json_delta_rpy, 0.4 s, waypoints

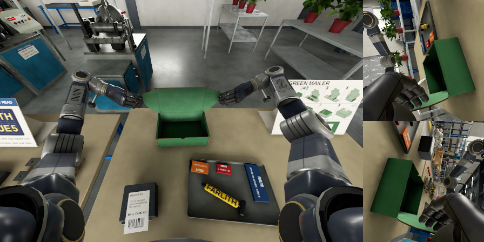R 617 -225 954, 44 69 -58, -83 55 3, 40, tips 15 19 125, 21 74 125, 4 75 126, -13 74 122, -27 76 109. L 596 234 953, 50 -65 -57, 78 63 -3, 39, tips 15 -20 124, 21 -74 126, 4 -74 126, -13 -75 122, -27 -77 109. Base. Head 0 50. Camera 112 0 1376, 64 0 -77, 0 -100 0

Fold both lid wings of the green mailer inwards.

{"right": {"position": {"x": -1.0, "y": 6.6, "z": 0.1}, "grip": 0.36, "thumb": {"thumb_x": 0.0, "thumb_y": 3.5, "thumb_z": -0.5}, "index": {"index_x": 0.0, "index_y": -1.0, "index_z": 0.5}, "middle": {"middle_x": 0.0, "middle_y": -3.0, "middle_z": -0.5}, "ring": {"ring_x": 0.0, "ring_y": -4.0, "ring_z": 0.0}, "little": {"little_x": 0.0, "little_y": -3.0, "little_z": 0.0}}, "left": {"position": {"x": -1.5, "y": -7.5, "z": -0.8}, "grip": 0.33, "thumb": {"thumb_x": 0.0, "thumb_y": -4.5, "thumb_z": -0.5}, "index": {"index_x": -0.5, "index_y": 4.0, "index_z": -0.5}, "middle": {"middle_x": 0.0, "middle_y": 3.0, "middle_z": -0.5}, "ring": {"ring_x": 0.0, "ring_y": 4.0, "ring_z": 0.0}, "little": {"little_x": 0.0, "little_y": 3.0, "little_z": 0.0}}}
